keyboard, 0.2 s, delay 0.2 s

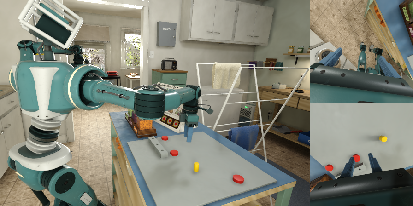R 162 350 743, -1 100 1, 7 1 -100, 42. L -493 181 1179, 0 100 0, 87 0 -49, 110. Base. Camera 469, 1 25 97, 100 -3 0

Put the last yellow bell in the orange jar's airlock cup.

R> d6 f12 s29
